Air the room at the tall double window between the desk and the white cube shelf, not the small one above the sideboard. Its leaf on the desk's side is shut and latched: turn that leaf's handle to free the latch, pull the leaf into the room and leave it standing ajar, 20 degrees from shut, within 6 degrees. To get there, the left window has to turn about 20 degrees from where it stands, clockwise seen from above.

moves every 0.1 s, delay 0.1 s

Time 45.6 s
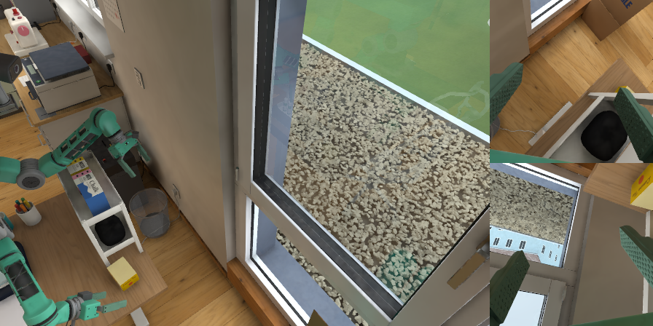C546 R380809374554568549417537541104e279759410 L386773500549582472467488406104e278765484

hold
R500498500 L500498500
R500492500e500492500 L500492500e500492500
R500484500e500483500 L500484500e500483500
R500476500e500476500 L500475500e500476500
R500471500e500475500 L500472500e502475501
R500471500e500476500 L500471500e502475501
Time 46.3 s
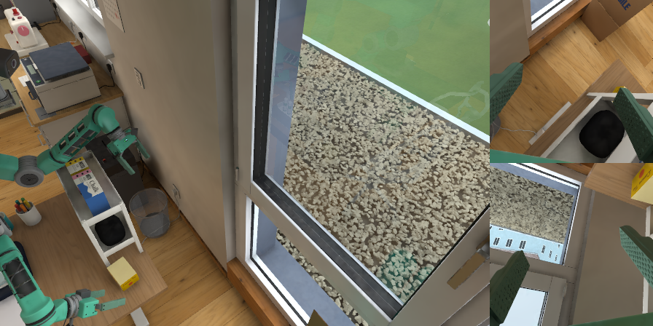C546 R380804374554568549417537541104e279754410 L386768500549582472467488406104e278760484

R500474500e500476500 L500474500e501475500
R500477500e500476500 L500477500e500476500
R500477500e500476500 L500477500e500476500
R500476500e500476500 L500476500e500476500
R500476500e500476500 L500476500e500476500
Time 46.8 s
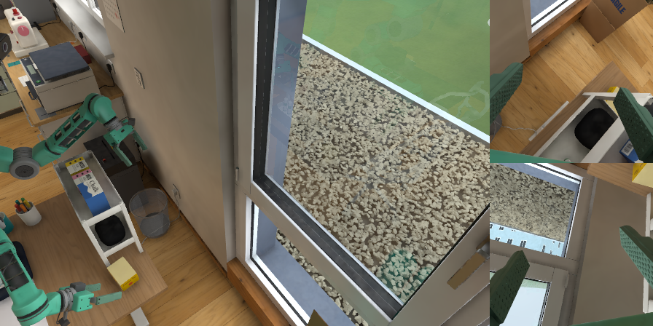C546 R380791374554568549417537541104e279743410 L386755500549582472467488406104e279748484

R500478500e500476500 L500479500e499477499
R500484500e500478500 L500484500e498479499
hold
hold
hold
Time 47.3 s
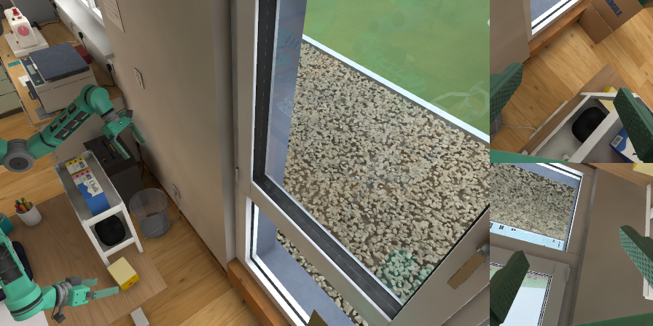C546 R380782374554568549417537541104e279732410 L385746500549582472467488406104e278738484

hold
hold
hold
R506495495497499498500 L494500494500500501500
R513491489494497495500 L487500487
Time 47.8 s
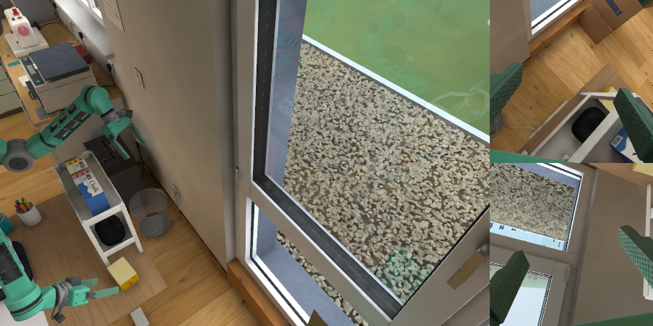C546 R380782374554568549417537541104e279733410 L385746500549582472467488406104e278739484

R521484481490495492500 L479500478500501503500
R525481477487494491500 L473499474500501503500
R529478475486493490500e514519481 L470498471499501504500e487503492
R529478474486493489500e516516480 L468498471499501504500e478505488
R530476475486494488500e517514481 L468496473499501504500e478504488
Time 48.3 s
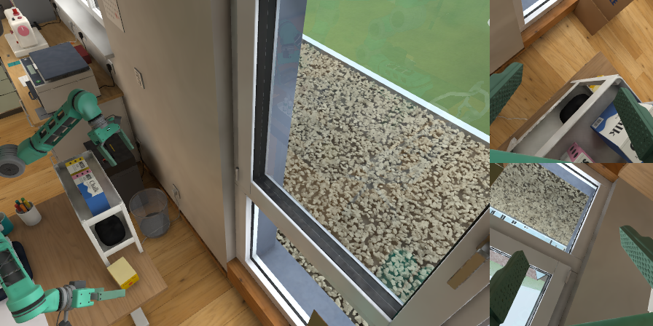C546 R391774365559569542420554525104e284738403 L374746488544585471467485407104e271741479

R531475475486494488500 L467494473500501503500e476502489
R531476476486494489500 L467494474499501503500e478503490
R530476476486495489500 L468492475499501503500e479501491
R525479480488496490500 L473493480499501503500e483500493
R519484486491497492500 L480494485e488499495
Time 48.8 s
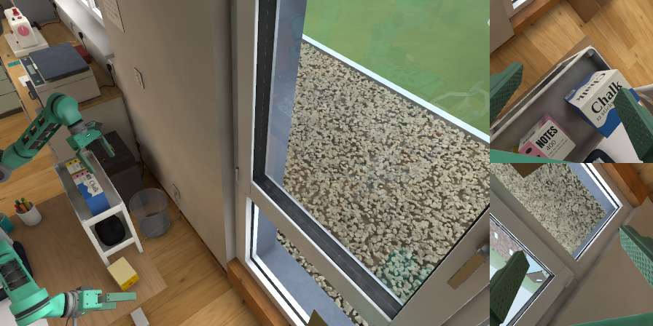C546 R406763353569565532430572503104e293744394 L358743476540586470466483407104e260743474

R511491493 L489497492499500502500e494500498
R504497497 Le498500500
hold
hold
hold
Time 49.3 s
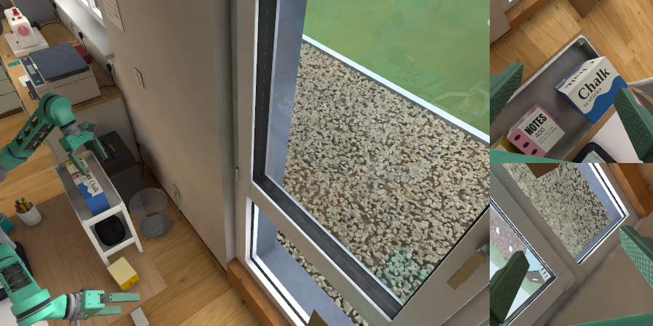C546 R410760350571563530434575497104e296746391 L354742473539587469467482408104e257743472

B502499500
B509496500
B519492500
B529488499
B539484499
R501499500 B547481499
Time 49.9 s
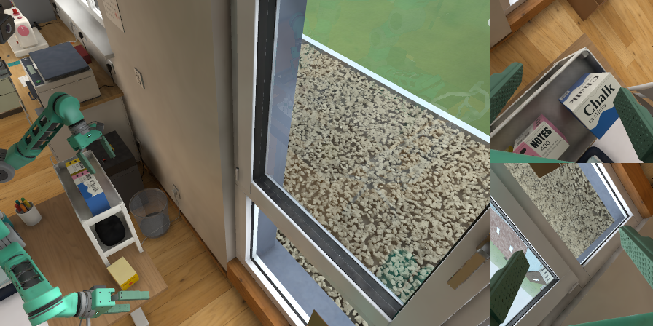C546 R418760352571563530434575497104e303746392 L363742475539587469466482408104e264743474

B554477499
B560475499
B563473499
B566473499
B566472499
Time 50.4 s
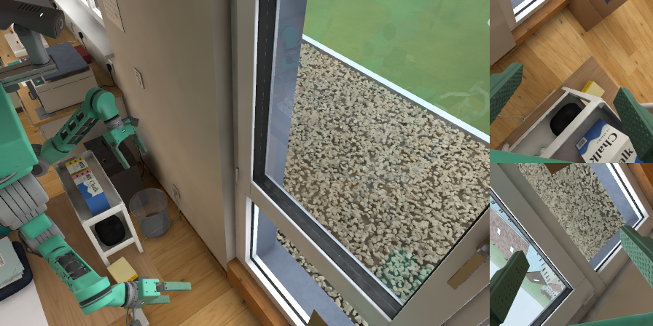C546 R449760359572563530434575498104e332746399 L394742482538587469466482408104e293743481

B566472499
B563474499
B559476499
B553478499
B545481499
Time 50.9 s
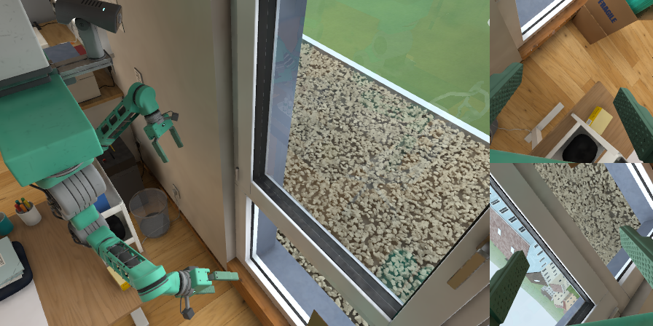C546 R483760367572563529434575498104e367746408 L429742490538587469466482408104e328743489

B538484499
B529488500
B518494500
hold
hold
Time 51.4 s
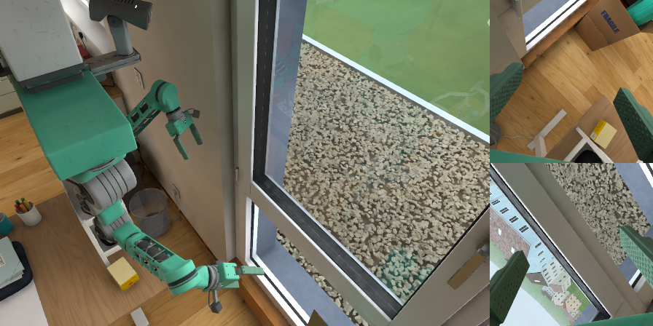C546 R499759371572563529434575498104e385746412 L445742494538587468466482408104e347743494

hold
hold
hold
R507494495497499497500
R515487489493497494496
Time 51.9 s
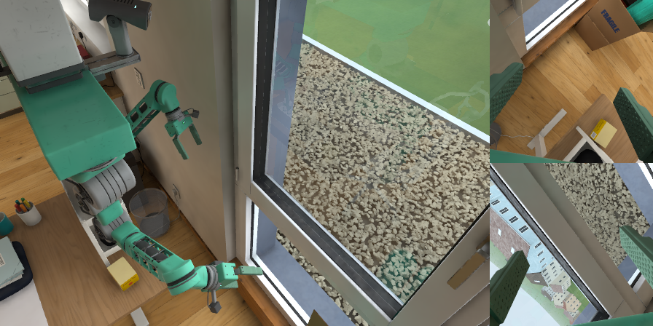C546 R499760370572563529434575498104e385746412 L444742494538587468466482408104e347743494

R525479482489495491500
R531474478486495489493
R534471476485494488500
R535469476484494487500
R534469476484494487494
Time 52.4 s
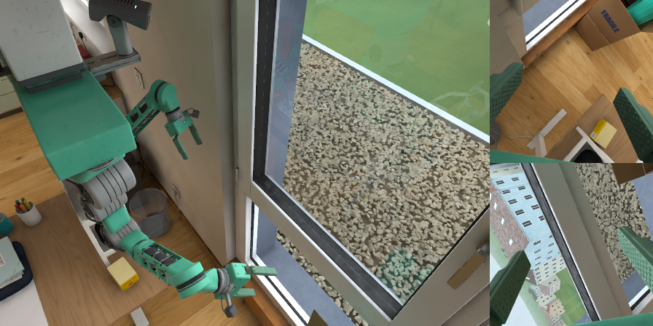C546 R512749361579556524448582477097e394748404 L445742494538587468466482408104e347743494

R534469477484494487494
R534469477484494487500
R534468478484494487500
R533469478484495487500
R533469479484495487495
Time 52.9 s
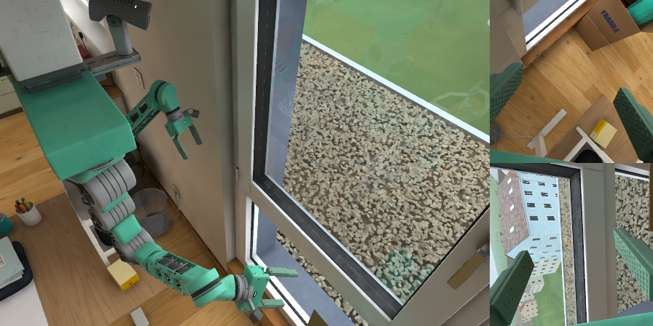C546 R528734350588544519470582450091e407750393 L445742494538587468466482408104e347743494

R532469479484494487500
R532468480484494488497
R532468479484495488500
R532468480485495487497
R532469481485494487500
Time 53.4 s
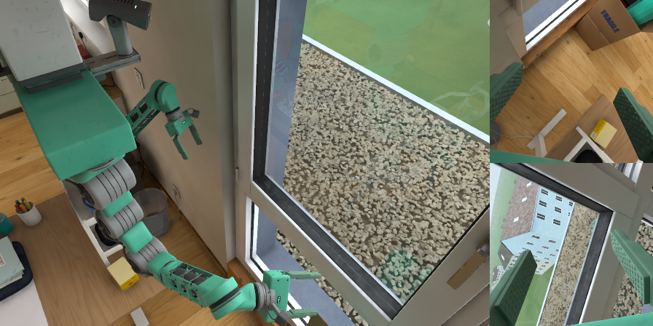C546 R544718340594530518492569428082e420747382 L445742494538587468466482408104e347743494

R532468481484494487497
R532467482484495487500
R531467482484496487497
R530467483485496487500
R531466483484496486500
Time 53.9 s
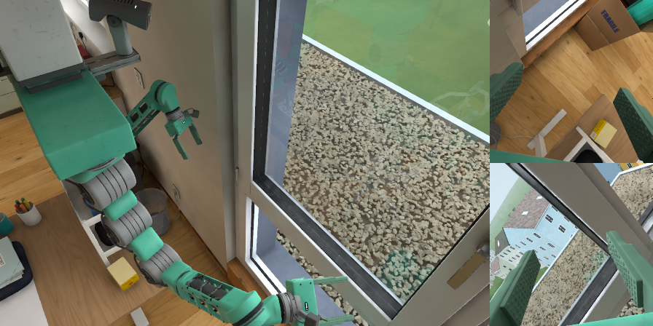C546 R559703332597514521512548413075e433741372 L445742494538587468466482408104e347743494

R531465484485496486500
R531465485485496486495
R530464486485496485500
R529464486485497485497
R526467488487498486500
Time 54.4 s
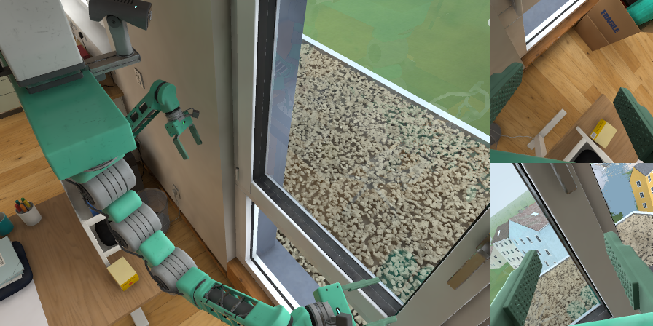C546 R574686324596497527527520406068e446730361 L445742494538587468466482408104e347743494

R522470490489499487500
R516477493492500490500
R511484495494500493500
R506491497
R503497499
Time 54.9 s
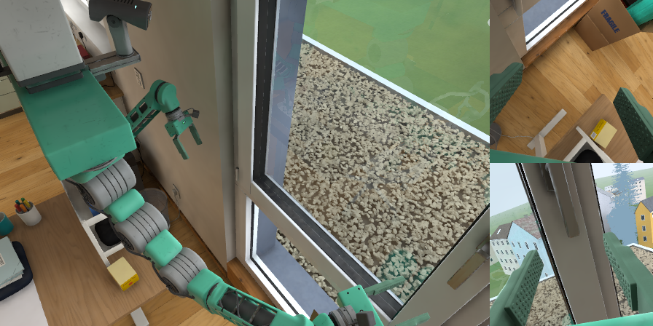C546 R583674320594485530531500405067e454720356 L445742494538587468466482408104e347743494

hold
hold
hold
R510498504500500500496
R521495509500500499492
R533491513
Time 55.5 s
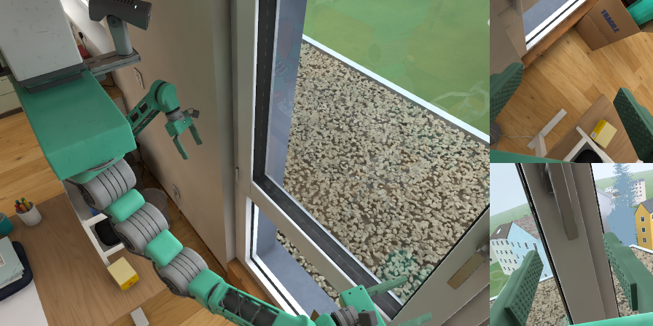C546 R584674320594485530530500405067e456719355 L444742494538587468466482408104e347743494

R537491513500501500488
R540492514
R540492514500500500495
R536494512500500500500
R530495509500500500460
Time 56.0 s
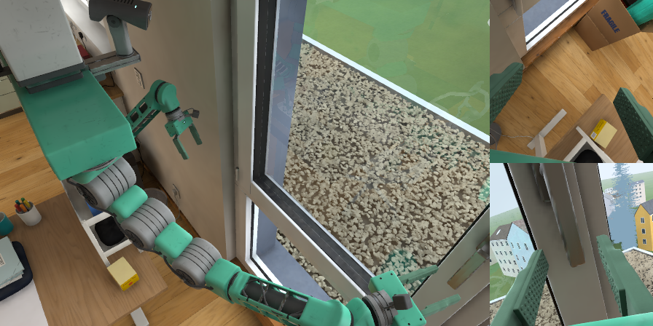C546 R602670327594484530530500405053e466707356 L445742494538587469466482408104e347743494

R520497506500501501460
R513498503500501501460
R506499501500500500460
R502500500500500500500
hold
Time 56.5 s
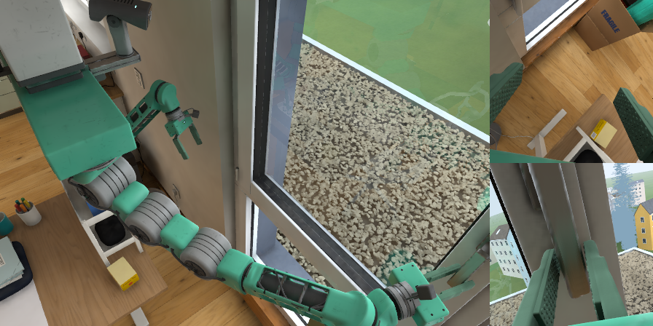C546 R611668330594484530530500405025e471698357 L445742494538587468466482408104e347743494

hold
hold
hold
hold
R498501503504500503500
R495501507509500507500
